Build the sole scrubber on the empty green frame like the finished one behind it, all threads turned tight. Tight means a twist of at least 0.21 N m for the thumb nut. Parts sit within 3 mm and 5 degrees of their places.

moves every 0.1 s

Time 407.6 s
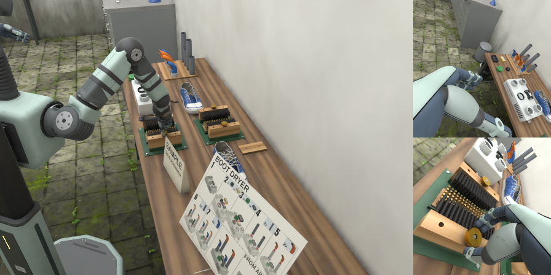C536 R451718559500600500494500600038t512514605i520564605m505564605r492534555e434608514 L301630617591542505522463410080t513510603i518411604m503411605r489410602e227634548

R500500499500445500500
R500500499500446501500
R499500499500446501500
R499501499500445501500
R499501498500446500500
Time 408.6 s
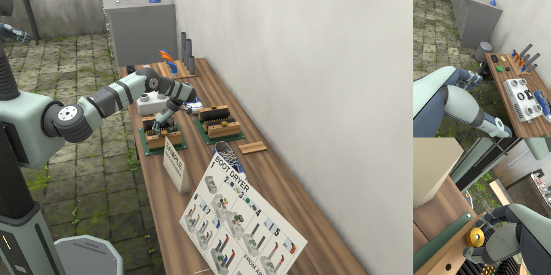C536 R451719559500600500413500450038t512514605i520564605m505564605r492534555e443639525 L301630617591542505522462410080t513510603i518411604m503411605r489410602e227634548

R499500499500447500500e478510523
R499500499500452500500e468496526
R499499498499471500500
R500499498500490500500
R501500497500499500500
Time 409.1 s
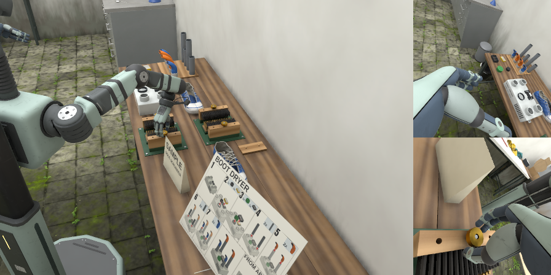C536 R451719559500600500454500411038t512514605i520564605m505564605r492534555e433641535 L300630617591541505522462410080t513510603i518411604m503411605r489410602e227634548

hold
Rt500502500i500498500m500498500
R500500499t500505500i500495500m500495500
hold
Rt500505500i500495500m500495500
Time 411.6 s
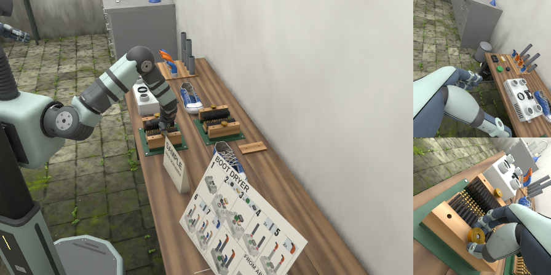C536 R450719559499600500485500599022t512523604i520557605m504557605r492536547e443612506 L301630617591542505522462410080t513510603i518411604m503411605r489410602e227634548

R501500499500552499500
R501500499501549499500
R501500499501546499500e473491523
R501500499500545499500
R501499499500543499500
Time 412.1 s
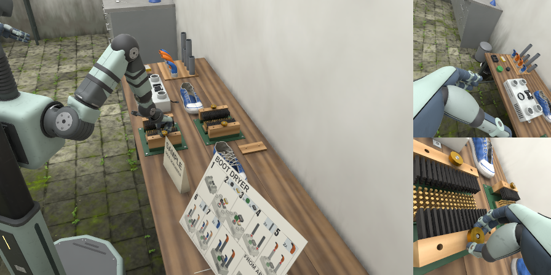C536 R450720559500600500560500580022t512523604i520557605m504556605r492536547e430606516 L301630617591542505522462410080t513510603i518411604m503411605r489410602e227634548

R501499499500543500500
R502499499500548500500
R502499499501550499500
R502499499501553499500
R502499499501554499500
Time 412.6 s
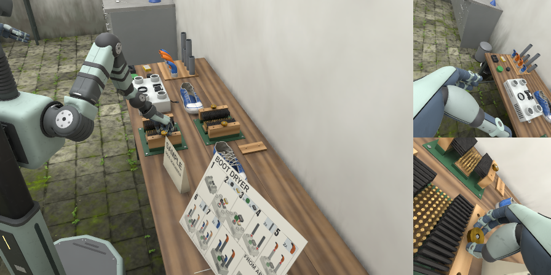C536 R450720559500600500600500495022t512522604i520557605m504556605r492536547e412610532 L301630617591541505522462410080t513510603i518411604m503411605r489410602e227634548

R502499498500554499500
R502499498500554500500
R501500498501554500500
R501500498501553500500
R501499498500553500500
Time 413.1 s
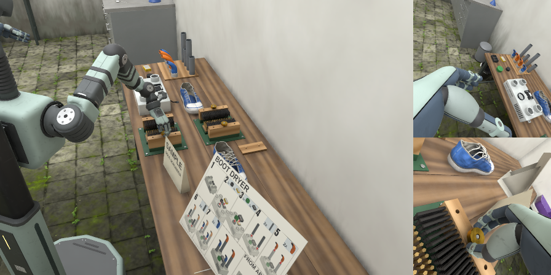C536 R450720559500600500558500419022t512522604i520556605m504556605r492536547e414623539 L301630617591542505522462410080t513510603i518411604m503411605r489410602e227634548

R501499498500553500500
R501500498500553500500
R501500497500553500500
R500499498501553500500
R500500498501553500500
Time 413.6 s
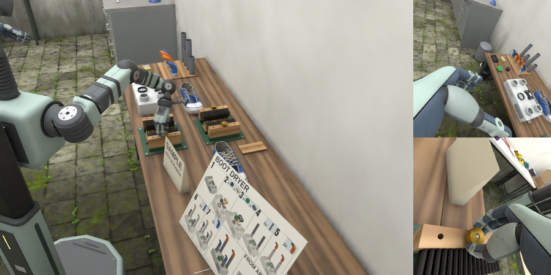C536 R450720559501600500454500411022t512522604i520557605m504556605r492536547e423639541 L301630617591542505522462410080t513510603i518411604m503411605r489410602e227634548

R500500497501553500500e533511483
R500499497500547500500e540500474
R500499498500529501500
R500499498
R500499498500501500500
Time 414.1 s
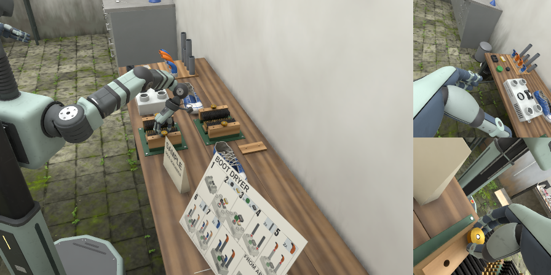C536 R451720559500600500414500449022t511522604i520556605m504556605r492536547e436641532 L301630617591542505522463410080t513510603i518411604m503411605r489410602e227634548

hold
hold
R500499498501498500500t503511497i499494498m501495498
R500498498501497500500t501503499i500498499m500499499
R500498498500494500500t500499500i500501500m500501500
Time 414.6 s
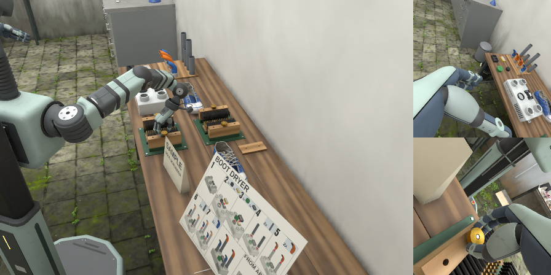C536 R451720559500600500416500446024t512521604i521557605m505557605r492536547e436641532 L301630617591542505522462410080t513510603i518411604m503411605r489410602e227634548

R500498498500490500500
R499498498500480500500t500499500i500501500m500501500
R499499498500469500500
R500499499500458500500t500497500i500503500m500503500
R500499499500450500500t500493500i500506500m500506500r500499503
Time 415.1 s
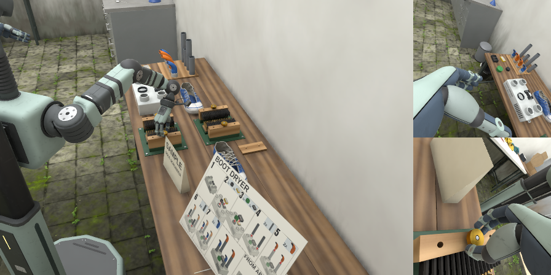C536 R451719559500600500457500410029t512518604i521560605m504560605r492536547e426637538 L301630617591542505522463410080t513510603i518411604m503411605r489410602e227634548

R499498499500447500500t500493500r500499504
R500498498500446500500t501496500m501503500r500499504
R501498498500446500500t501499500r500499505
R501499499500446500500t501501500r500499504
R501499499500446500500i499500500r500499504
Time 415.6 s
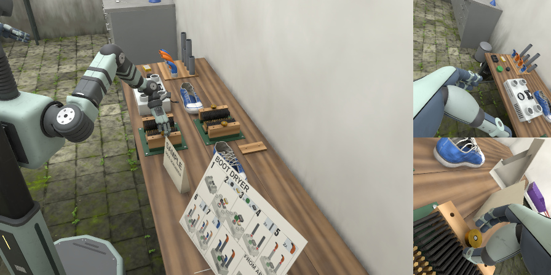C536 R451719559500600500554500416038t512514604i520564605m505564605r492534554e411623540 L301630617591542505522462410080t513510603i518411604m503411605r489410602e227634548

R500499499500446500500
R501499499500446500500e481476491
R501499499500446501500
R501499499500446501500
R501499499501446500500
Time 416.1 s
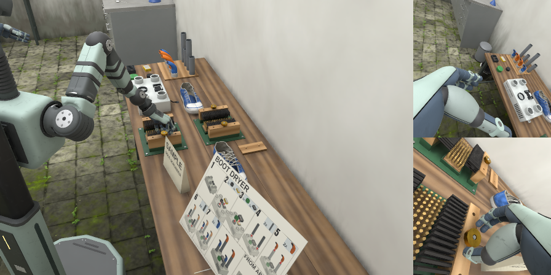C536 R450718559500600499600500501038t513514604i520564605m505564605r492533556e403610535 L301630617591542505522462410080t513510603i518411604m503411605r489410602e227634548

R501499500501445500500
R501500500500446500500e527488481
R501500499500451500500
R501500499500456500500
R501500499500456501500
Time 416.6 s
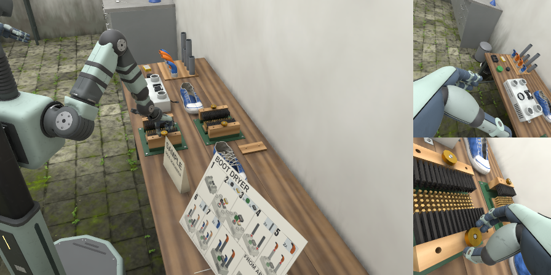C536 R450719559500600499560501580038t513514604i520564605m505564605r492533556e419605523 L301630617591542505522462410080t513510603i518411604m503411605r489410602e227634548

R501500499500456501500
R500500499500454500500
R500500500500450500500
R500500500500446501500
R500500499500445501500
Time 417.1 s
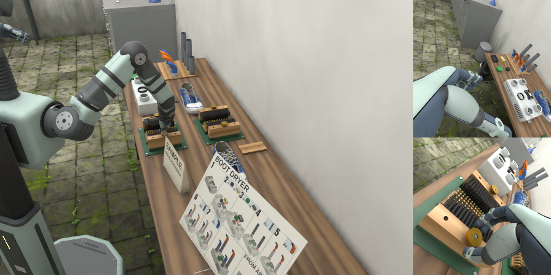C536 R450718559500600499483501599038t513514604i520564605m505564605r492533556e437610512 L301630617591542505522463410080t513510603i518411604m503411605r489410602e227634548

R500500499501445501500
R500501499500445501500
R500501499500446500500
R499500499500445500500
R499500498500445501500
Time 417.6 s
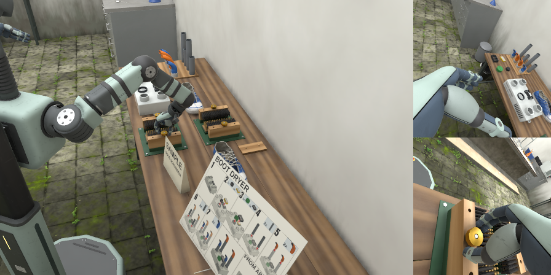C536 R451719559500600500407500537038t513514604i520564605m505564605r492533556e443625518 L301630617591542505522462410080t513510603i518411604m503411605r489410602e227634548

R499501498499445501500
R500501498499446500500
R500501499500446500500
R500500499500449500500
R500500498500469500500
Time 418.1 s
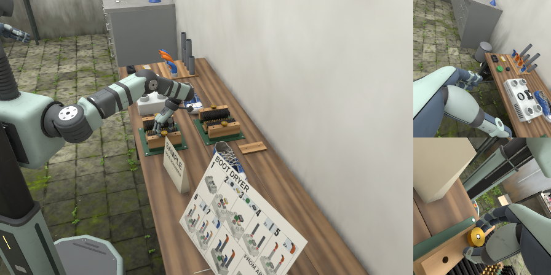C536 R451720559500600500423500436038t513514604i520564605m505564605r492533556e442642527 L301630617591542505522462410080t513510603i518411604m503411605r489410602e227634548

R499499498500489500500
hold
hold
Rt500502500i500499500m500498500
Rt500505500i500496500m500494500
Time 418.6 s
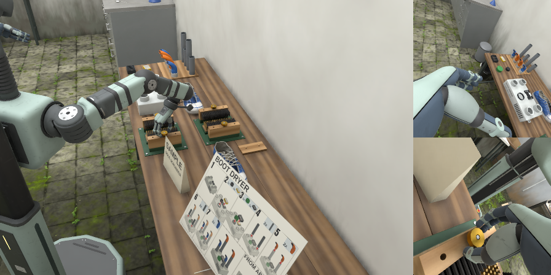C536 R451720559500600500425500434037t513514604i520564605m505564605r492533556e441642529 L301630617591542505522463410080t513510603i518411604m503411605r489410602e227634548

Rt500505500
R500500499500501499500t500505500i500496500m500494500
Rt500504500i500496500m500494500
R500499498500501500500t500504500i500496500m500499499
R500500499500502500500t500504500i500496500m500500499
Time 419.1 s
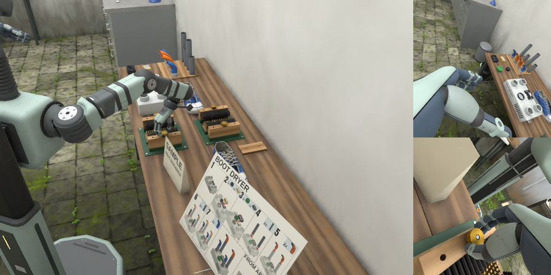C536 R451719559500600500424500435026t513520605i520558605m505559606r492533556e440642529 L301630617591542505522462410080t513510603i518411604m503411605r489410602e227634548

R500500499500505500500t500499500i500498500
R500500499500510500500t500506499m500494499r500500499
R500500498500516500500t501512497i499495499m500490498r500500498
R500500498500526500500r500500497
R500499498500536500500t502512497i499494499
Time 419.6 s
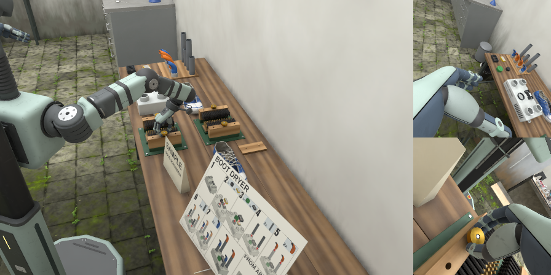C536 R451720559500600499410500456023t512522604i520557605m506557606r492534554e443640526 L301630617591542505522462410080t513510603i518411604m503411605r489410602e227634548

R500499498501545500500t503514496i499493498m499491497r500500498
R500500498501550499500t503516496r500500498
R500500499500553499500t503517495i499492498m499490497r500500498
R500499499500553500500r500500498
R500499499501553500500t503514496i499493498m500492497r500500498
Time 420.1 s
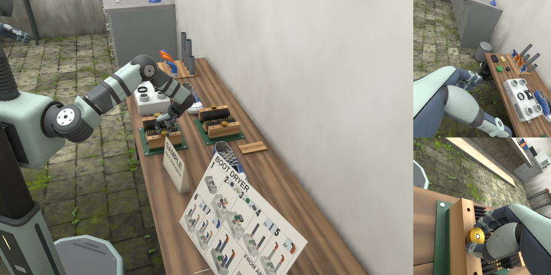C536 R451720559499600500416500554022t512522604i520557605m504556606r492534550e443625519 L301630617591542505522462410080t513510603i518411604m503411605r489410602e227634548

R500500499501553499500t502512497i499494499m501493498r500500498
R500500499500554499500r500501498e491472486
R500500499500554499500
R500500499500553499500t502514496i499493498m500492497r500501499
R500500499500552499500t502515496i499492498r500501499
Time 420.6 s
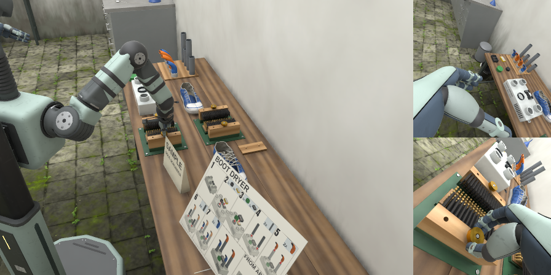C536 R450720559500600500490500599022t512522604i520557606m506556606r492535548e437611513 L301630617591542505522463410080t513510603i518411604m503411605r489410602e227634548

R500500499500551499500t503517495i499491497m499490496
R500500499501548499500t502516495i499492497m499491496
R501499499501545499500i499492498m499491497r500501499e463494525
R501499499501544500500t502517495i499492498
R501499499501544500500
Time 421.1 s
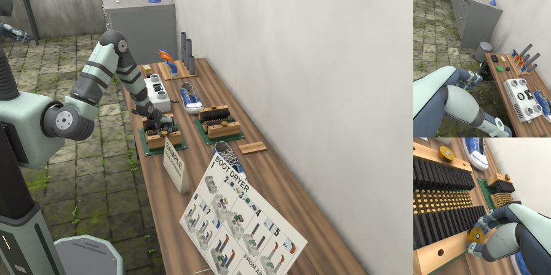C536 R450720559500600500576500565022t513522604i520557605m505556606r492536547e419606525 L301630617591542505522462410080t513510603i518411604m503411605r489410602e227634548

R501499499500547500500
R501499500500551499500
R501499500501553499500
R502499499501554499500
R502499499501555500500
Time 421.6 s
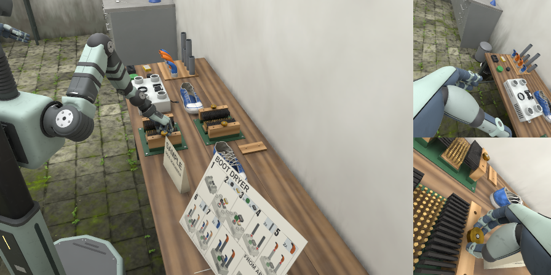C536 R450720559500600500597500476022t512522604i520557605m505556606r492536547e404612536 L301630617591542505522462410080t513510603i518411604m503411605r489410602e227634548

R502499499501555500500
R502499499500553500500
R502499498500554500500
R502500498501555500500
R501500498501554500500t503514496i499493498m501493497
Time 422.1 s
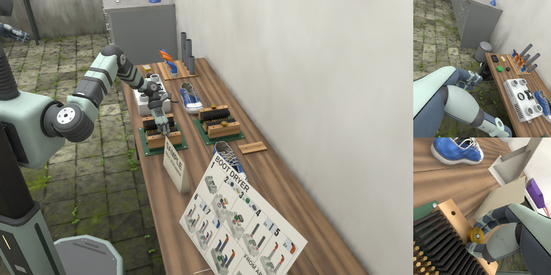C536 R450720559500600500542500409022t512522604i520557605m505556606r492536547e412624541 L301630617591542505522462410080t513510603i518411604m503411605r489410602e227634548

R501499498500554500500t503516495i499492498m500492497
R501500498500554500500t503517495
R501500498500553500500t503516496m500493497
R501499498501552500500t503517495m500492497
R501500498501553500500i498491498
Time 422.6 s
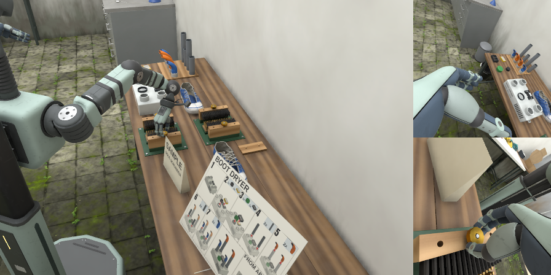C536 R450720560500600500438500422022t513522604i520557605m505556606r492536547e427638538 L301630617591542505522462410080t513510603i518411604m503411605r489410602e227634548

R501500497500548500500
R501499497500528500500
R501499498500510500500
R500499498
hold
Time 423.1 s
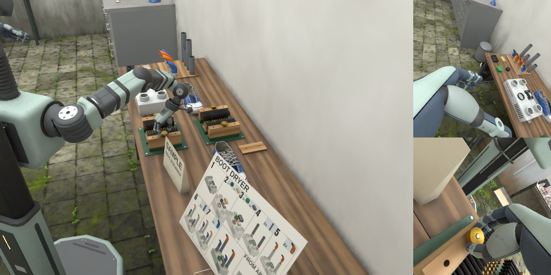C536 R451720560500600500414500450022t512522604i520557605m505556606r492536547e436642532 L301630617591542505522462410080t513510603i518411604m503411605r489410602e227634548

R500499498500498500500t503512497i499494498m500494498
R500499498500497500500t501504499i500498499m500498499
R500498498500496500500t499500500i500501500m500501500
R500498498500494500500t500499500
R500499498501489500500i500501500m500501500
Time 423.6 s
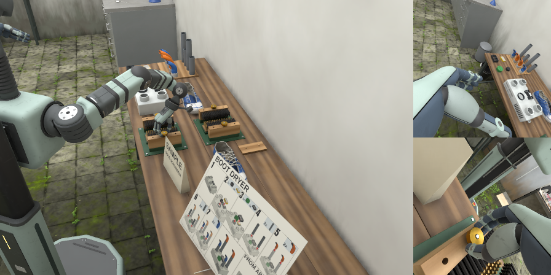C536 R451720559500600500418500443025t512521605i520559606m505558606r492536547e435641534 L301630617591542505522462410080t513510603i518411604m503411605r489410602e227634548

R500499498501479500500t500499500i500501500m500501500
R500499498500468500500t500497500i500503500m500503500
R500499498500457500500t500494500i500506500m500507499r500499503
R499499499500449500500i500504500m501505499r500498505
R499498499500446500500t500497500r500498506
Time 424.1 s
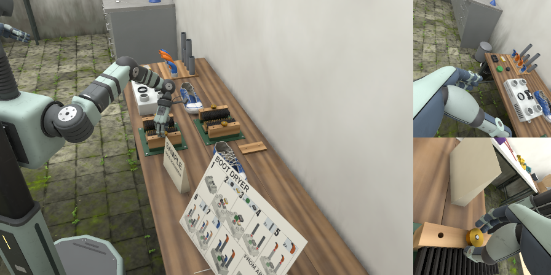C536 R450720559500600500478500402036t512515605i520564606m505564605r492535550e422635540 L301630617591542505522462410080t513510603i518411604m503411605r489410602e227634548

R500498498500445500500r500499505
R501498498500446500500r500500504
R501499499500445500500t501500500m500499500e472472497
R501499499500446500500
R501499499500446500500
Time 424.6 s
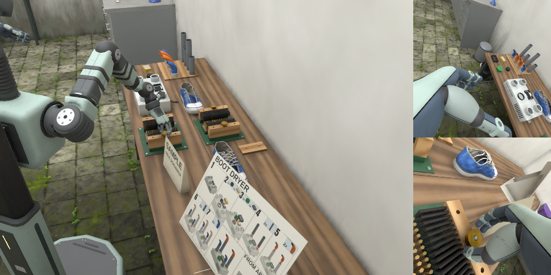C536 R451719559500600500565500424037t513515605i520564606m505564605r492534555e408620540 L301630617591542505522462410080t513510603i518411604m503411605r489410602e227634548

R500499499500446500500
R501499499500445500500
R501499499500446500500
R501499499500446501500
R501499499500446501500
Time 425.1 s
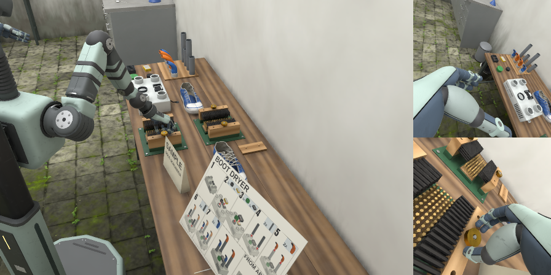C536 R450719559500600499599500515036t513515605i520564606m505563605r492534555e404609533 L301630617591542505522462410080t513510603i518411604m503411605r489410602e227634548

R501500499500448500500e529489482
R501500499501452500500e535492479
R501500500501455500500
R501500499500456500500
R501500499500455500500
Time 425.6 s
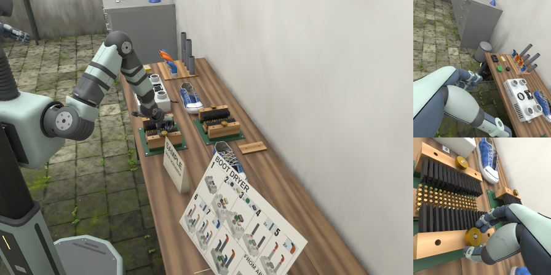C536 R450719559500600500544500590036t513515605i520564606m505563605r492534555e424605520 L301630617591542505522462410080t513510603i518411604m503411605r489410602e227634548

R501500499500453501500
R500500500500450501500
R500500500500447501500
R500500500500444500500
R500500499500444500500
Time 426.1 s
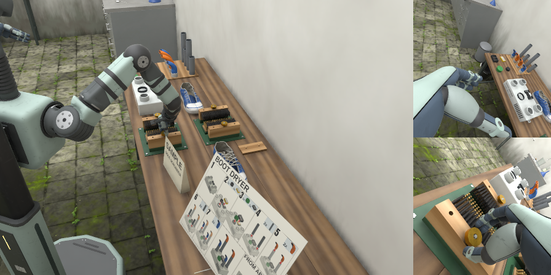C536 R451719559500600500461500592036t513515605i520564606m505563605r492534555e439613513 L301630617591542505522463410080t513510603i518411604m503411605r489410602e227634548

R499500498500445501500
R499500498500445501500
R499500499500445501500
R500501499499446500500
R500501498499446500500
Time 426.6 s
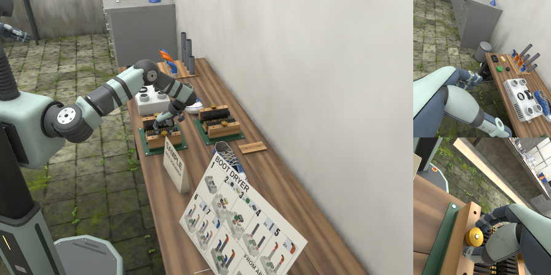C536 R451719559500600500400500503036t513515605i520564606m505563605r492534555e444630521 L301630617591542505522463410080t513510603i518411604m503411605r489410602e227634548

R500500498500445500500
R500500498500446500500
R500501499500445500500
R499501499499446500500e473507526
R499500499499449500500e462496530
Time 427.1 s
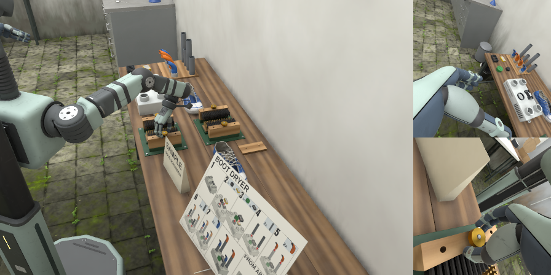C536 R451720559500600500445500417036t513515605i520564606m505563605r492534555e437642531 L301630617591542505522463410080t513510603i518411604m503411605r489410602e227634548

R499498498500468500500
R499499498500488500500
hold
hold
hold
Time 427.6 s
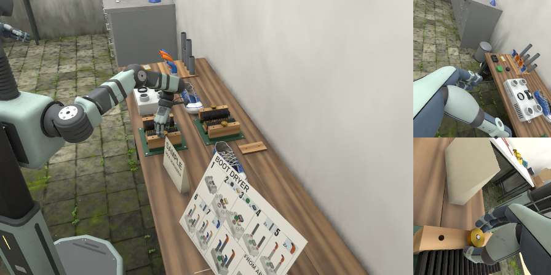C536 R451720559500600500462500408036t513515605i520564606m505563605r492534555e430641537 L301630617591542505522463410080t513510603i518411604m503411605r489410602e227634548

hold
Rt500504500i500496500m500497500
R500499498500501500500t500505500i500494500m500495500e499497500
R500500498t500505500m500495500e498495500
Rt500505500i500494500m500495500e498496500
